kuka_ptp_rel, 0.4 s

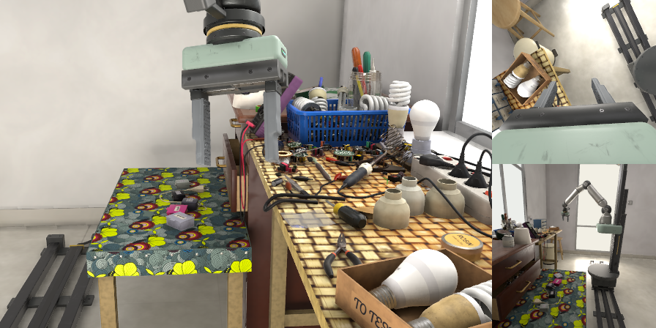R joints 15 37 1 97 -33 45 -57, 565 -224 859, 0 -39 -92, -92 36 -15, 68. Torso joints 457. Base. Camera 519 -774 1005, 10 96 -28, 100 -10 1

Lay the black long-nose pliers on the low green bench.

PTP_REL {A1 -11.62, A2 14.57, A3 -4.26, A4 -14.36, A5 -9.51, A6 7.82, A7 4.71}
